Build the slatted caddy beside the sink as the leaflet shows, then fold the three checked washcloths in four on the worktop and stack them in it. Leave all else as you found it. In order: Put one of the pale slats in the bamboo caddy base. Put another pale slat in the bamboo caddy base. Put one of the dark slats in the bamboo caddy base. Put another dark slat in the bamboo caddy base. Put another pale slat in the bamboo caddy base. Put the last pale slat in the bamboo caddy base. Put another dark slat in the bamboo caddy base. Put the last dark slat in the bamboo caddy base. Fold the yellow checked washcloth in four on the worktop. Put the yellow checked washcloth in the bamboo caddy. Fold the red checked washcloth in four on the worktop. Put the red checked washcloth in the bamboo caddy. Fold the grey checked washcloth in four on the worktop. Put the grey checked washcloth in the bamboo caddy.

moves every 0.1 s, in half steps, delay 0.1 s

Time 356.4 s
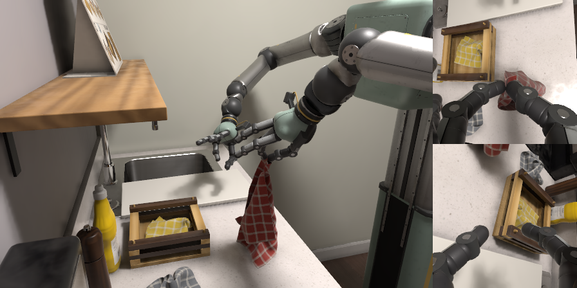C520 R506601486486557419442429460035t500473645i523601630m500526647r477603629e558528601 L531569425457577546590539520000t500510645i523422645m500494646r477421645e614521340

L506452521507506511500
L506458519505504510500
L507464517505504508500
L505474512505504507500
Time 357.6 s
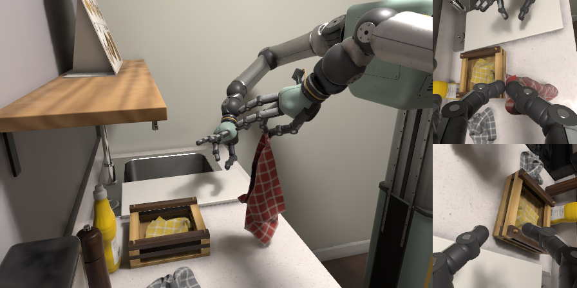C520 R506601486486557419442429460035t500473645i523601630m500526647r477603629e558528601 L532556431451570553586547518000t500510645i523422645m500494646r477421645e616519339

hold
hold
hold
hold
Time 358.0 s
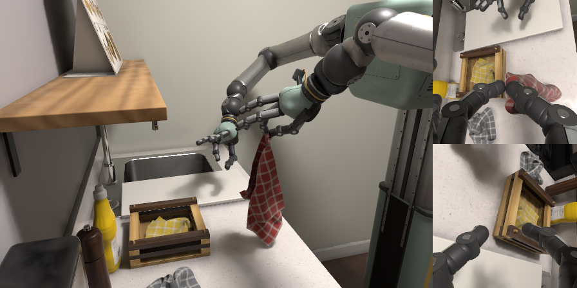C520 R506601486486557419442429460035t500473645i523601630m500526647r477603629e558528601 L532557431451570553586547518000t500510645i523422645m500494646r477421645e617519339

hold
hold
hold
hold
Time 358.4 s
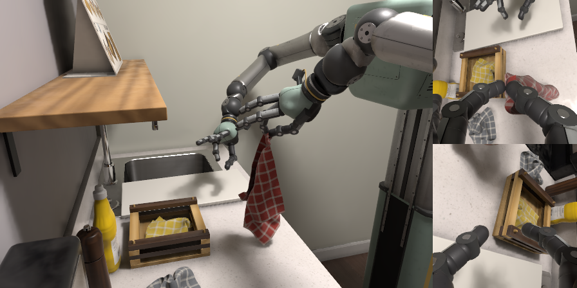C520 R506601486486557419442429460035t500473645i523601630m500526647r477603629e558528601 L532557431451570553587547518000t500510645i523422645m500494646r477421645e617519339

hold
hold
hold
hold
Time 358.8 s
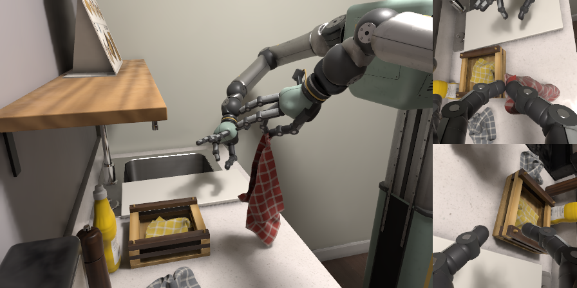C520 R506601486486557419442429460035t500473645i523601630m500526647r477603629e558528601 L532557431451570553587547518000t500510645i523422645m500494646r477421645e617519339

hold
hold
hold
hold
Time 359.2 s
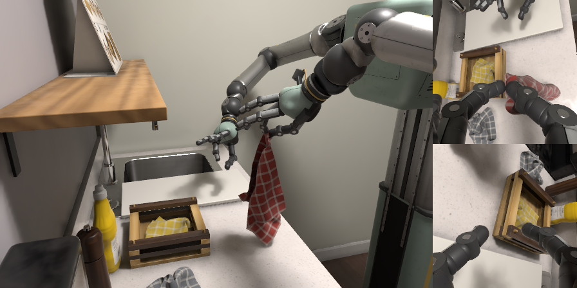C520 R506601486486557419442429460035t500473645i523601630m500526647r477603629e558528601 L532557431451570553587547518000t500510645i523422645m500494646r477421645e617519339

hold
hold
hold
hold
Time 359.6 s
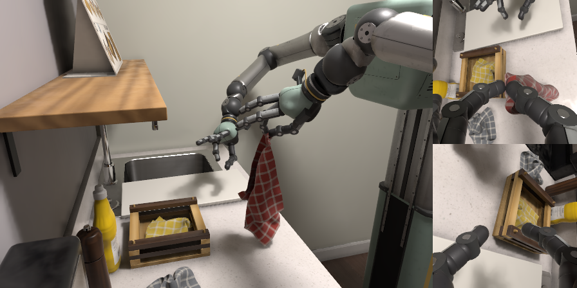C520 R506601486486557419442429460035t500473645i523601630m500526647r477603629e558528601 L532557431451570553587547518000t500510645i523422645m500494646r477421645e617519339

hold
hold
hold
hold
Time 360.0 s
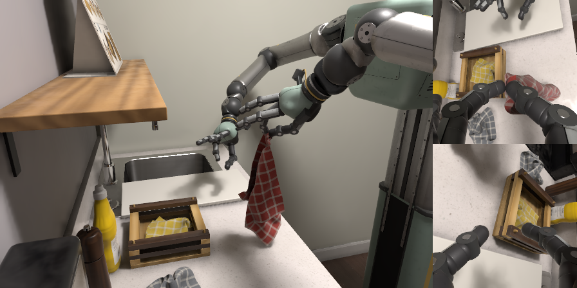C520 R506601486486557419442429460035t500473645i523601630m500526647r477603629e558528601 L532557431451570553587547518000t500510645i523422645m500494646r477421645e617519339

hold
hold
hold
hold
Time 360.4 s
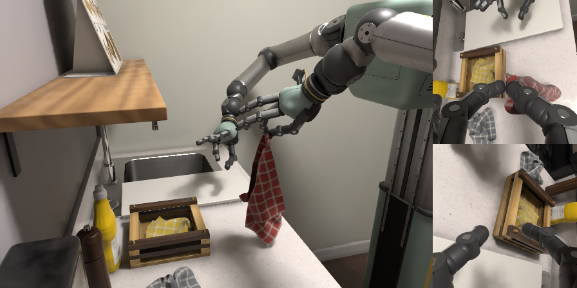C520 R506601486486557419442429460035t500473645i523601630m500526647r477603629e558528601 L532557431451570553587547518000t500510645i523422645m500494646r477421645e617519339

hold
hold
hold
hold
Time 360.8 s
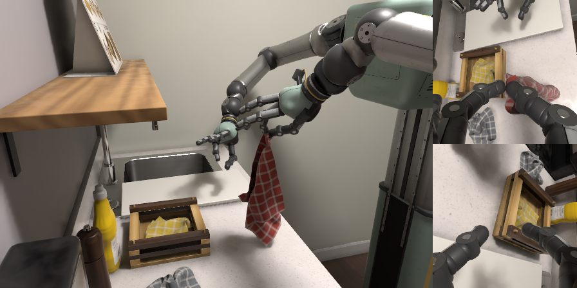C520 R506601486486557419442429460035t500473645i523601630m500526647r477603629e558528601 L532557431451570553587547518000t500510645i523422645m500494646r477421645e617519339

hold
hold
hold
hold
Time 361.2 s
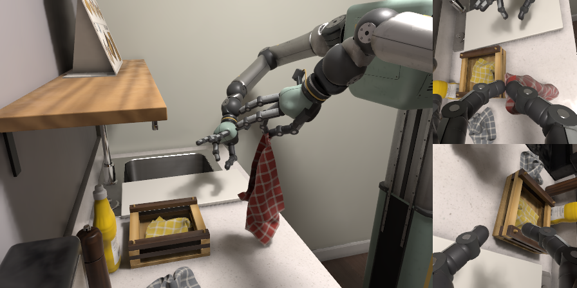C520 R506601486486557419442429460035t500473645i523601630m500526647r477603629e558528601 L532557431451570553587547518000t500510645i523422645m500494646r477421645e617519339

hold
hold
hold
hold
hold
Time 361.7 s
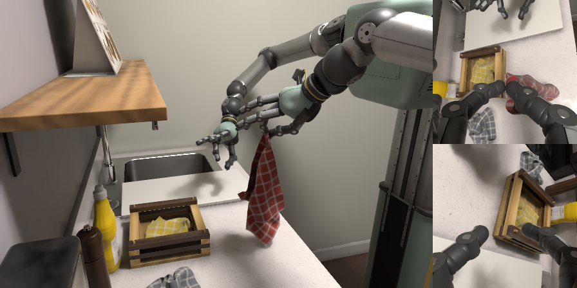C520 R506601486486557419442429460035t500473645i523601630m500526647r477603629e558528601 L532557431451570553587547518000t500510645i523422645m500494646r477421645e617519339

hold
hold
hold
hold
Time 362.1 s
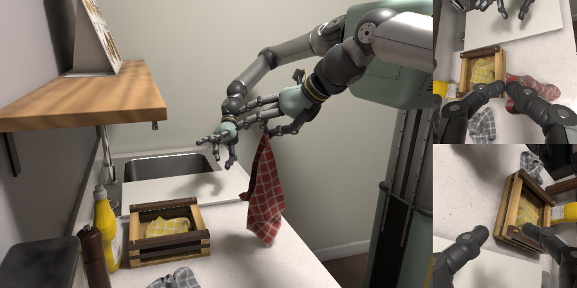C520 R506601486486557419442429460035t500473645i523601630m500526647r477603629e558528601 L532557431451570553587547518000t500510645i523422645m500494646r477421645e617519339

hold
hold
hold
hold
hold
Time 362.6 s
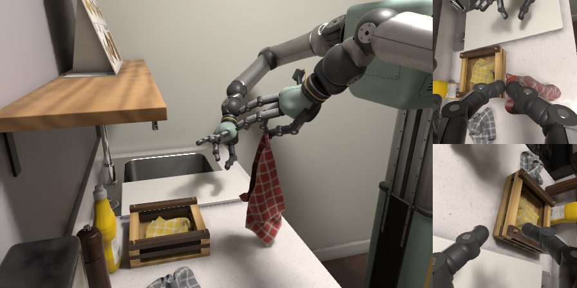C520 R506601486486557419442429460035t500473645i523601630m500526647r477603629e558528601 L532557431451570553587547518000t500510645i523422645m500494646r477421645e617519339

hold
hold
R502498496498500496500
R503498494497500492500
R501498488497498488500
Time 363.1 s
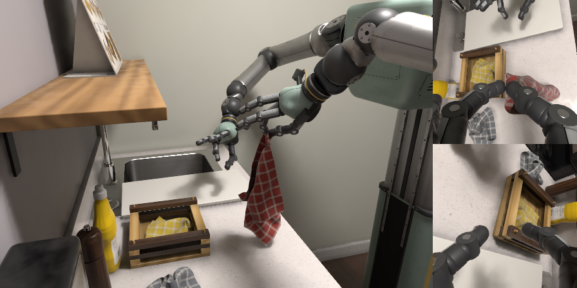C520 R506601486486557419442429460035t500473645i523601630m500526647r477603629e557528601 L532557431451570553586547518000t500510645i523422645m500494646r477421645e617519339

R502500482496498482500
R502500478494498477500e474506476
R502500476492498473500
R502500476493496471500
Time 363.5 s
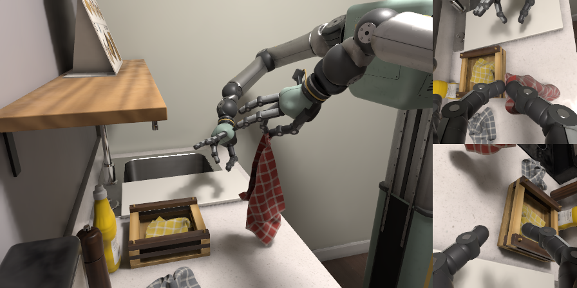C520 R506601483495555417433436462035t500473645i523601630m500526647r477603629e554530598 L532557431451570553587547518000t500510645i523422645m500494646r477421645e617519339

R502500476493496471500
R502500476490496473500
R502500474490496473500
R502500474493498471500
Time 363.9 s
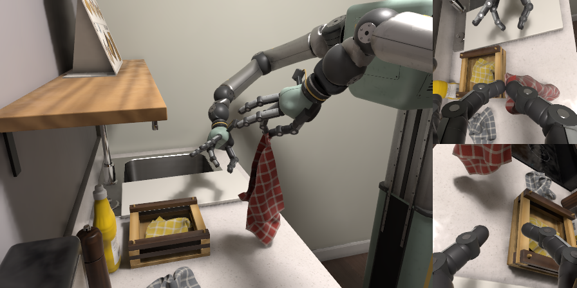C520 R506601477508550414422449463035t500473645i523601630m500526647r477603629e549533591 L532557431451570553587547518000t500510645i523422645m500494646r477421645e617519339

R502500474493498471500
R504502476492496473500
R502500476492496473500
R502500476493498471500
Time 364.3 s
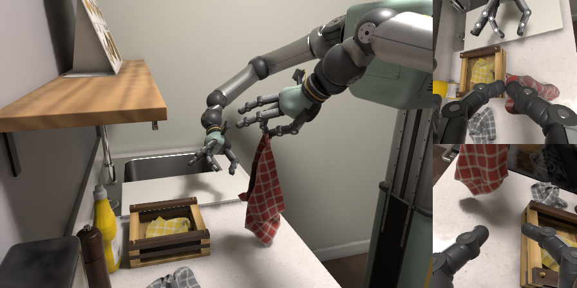C520 R506601472520542411413465464035t500473645i523601630m500526647r477603629e545537584 L532557431451570553586547518000t500510645i523422645m500494646r477421645e617519339

R502500474493498471500
R502502474490496473500
R502500474490496473500
R504502478494498475500
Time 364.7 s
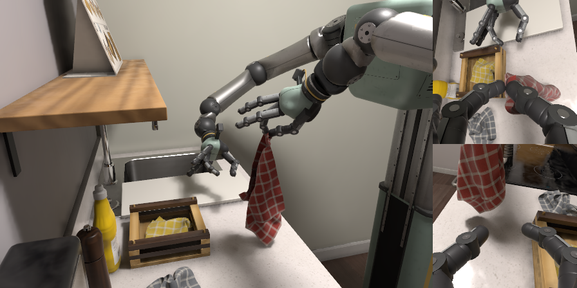C520 R507601466530531410409482464035t500473645i523601630m500526647r477603629e542541576 L532557431451570553586547518000t500510645i523422645m500494646r477421645e617519339

R504500482494498479500
R503500488495498486500
R503500492497500490500
hold
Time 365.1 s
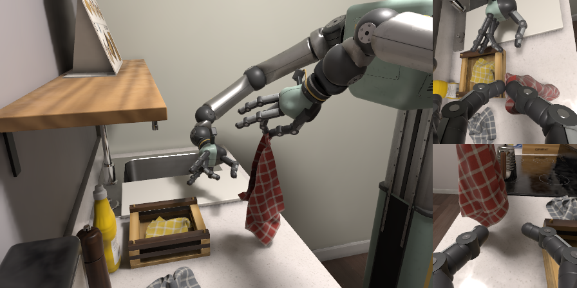C520 R507602462535522409407495463035t500473645i523601630m500526647r477603629e540545569 L532557430451570553586547518000t500510645i523422645m500494646r477421645e617519338

hold
hold
hold
hold
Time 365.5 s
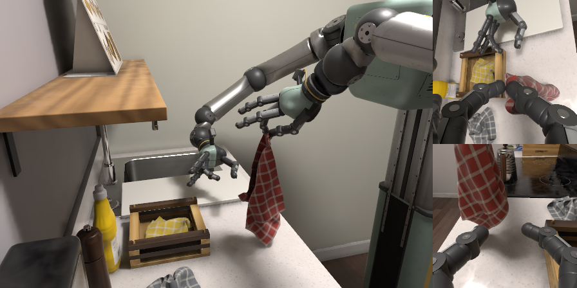C520 R507602461536520409407497463035t500473645i523601630m500526647r477603629e540545568 L533557431451570553586547518000t500510645i523422645m500494646r477421645e617519338

R504498502
hold
hold
hold
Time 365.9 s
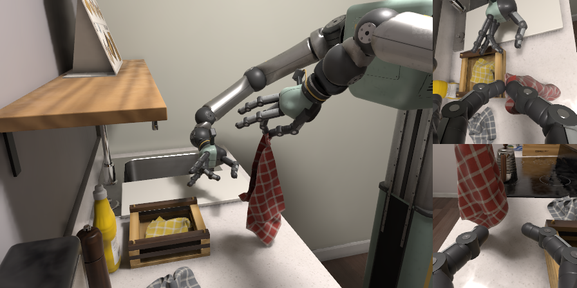C520 R507602462536520409407497463035t500473645i523601630m500526647r477603629e540545568 L532557430451570553586547518000t500510645i523422645m500494646r477421645e617519338

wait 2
R504498500500498500500 L502498500500502500500
L502498500500504500500
R504498500 L502498498500508500500
R506498501500498500500 L502498498500510500500
R506498501 L500498498500512500500
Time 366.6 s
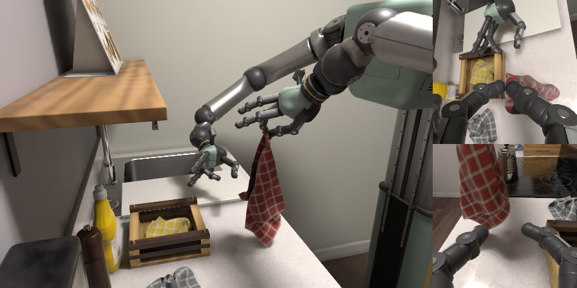C520 R507602462536520409407497462035t500473645i523601630m500526647r477603629e539545568 L532557430453570554587547515000t500510645i523422645m500494646r477421645e617519338

R506498501500496500500 L498498496500516500500e496494500
R508500501 L498498496500518500500
R508498501502496500500 L498498496500520500500
R510500501502494498500 L498498496500524500500
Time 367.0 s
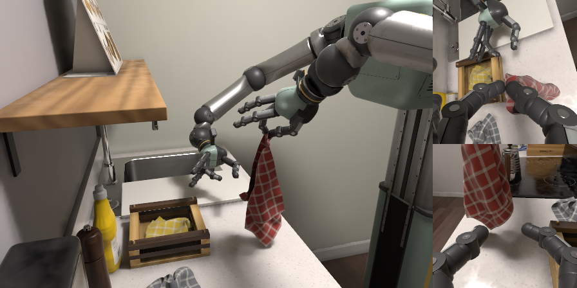C520 R508602462538520410408497460035t500473645i523601630m500526647r477603629e539545567 L532556429459570559588547506000t500510645i523422645m500494646r477421645e616518338

R510498501500494498500 L499498494500526500500
R510500501500494498500 L497498494500526500500
R510498501 L496498496500526500500
R510498501500496500500 L496498496500526500500
